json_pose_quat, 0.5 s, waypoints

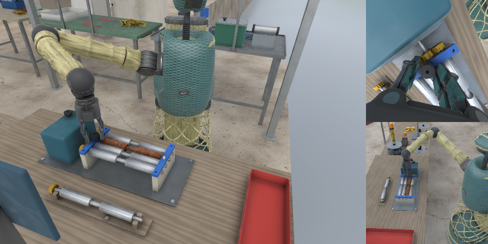R 670 -353 117, -1 0 -100, -34 94 1, 42. Base. Camera 1387 -12 703, -81 1 -58, -1 100 4
{"arm": {"position": [0.670, -0.353, 0.117], "rotation": [0.003, 0.171, -0.985, -0.002], "gripper": 0.042}, "base": [0.000, 0.000, 0.000]}

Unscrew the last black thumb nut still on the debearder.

{"arm": {"position": [0.669, -0.353, 0.117], "rotation": [0.003, -0.334, -0.943, 0.000]}}
